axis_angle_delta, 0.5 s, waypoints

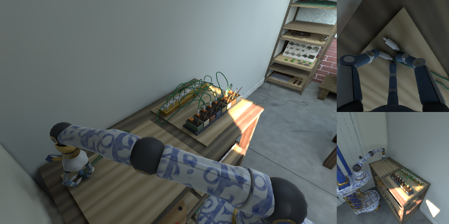R 665 289 869, 6 6 -100, 29 -95 -4, 33, tips 0 -42 145, 14 8 147, -13 8 147. Base. Camera 100 327 1537, 55 -55 -63, -72 -69 -3

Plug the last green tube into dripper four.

position: 0.2 0.0 -0.2; rotation: -0.17 0.06 0.98 2.7; gripper: 3.2; thumb: 0.0 0.1 0.0; index: 0.0 0.0 0.0; middle: 0.0 0.0 0.0
base: 0.0 0.0 0.0
